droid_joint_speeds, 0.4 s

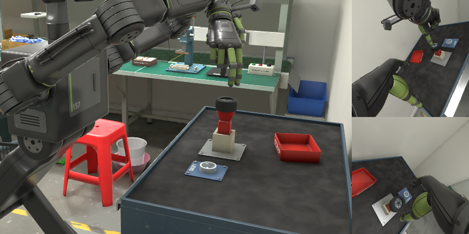R joints 126 -11 -101 52 93 -116 111, 512 22 211, 1 -1 -100, 50 -87 1, 87, tips 15 -5 124, 23 95 126, 6 99 125, -10 40 66, -21 39 60. L joints 122 60 -77 102 103 -89 20, 434 245 255, 3 -1 -100, -88 47 -3, 96, tips 15 12 123, 23 -106 124, 6 -106 125, -10 -40 67, -21 -38 62. Torso joints 375. Base. Camera 747 -983 458, -33 88 -33, 93 36 3

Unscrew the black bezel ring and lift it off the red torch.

[-0.13, 0.04, 0.00, 0.23, -0.02, 0.07, 0.24, 0.31, 0.000, 0.019, 0.001, 0.000, -0.008, 0.000, 0.000, -0.018, 0.000, 0.000, 0.000, 0.000, 0.000, 0.000, 0.000, 0.00, 0.00, 0.00, 0.00, 0.00, 0.00, 0.00, 0.00, 0.000, 0.000, 0.000, 0.000, 0.000, 0.000, 0.000, 0.000, 0.000, 0.000, -0.002, 0.000, -0.001, -0.003, -0.001, 0.000, 0.000, 0.000, 0.000]
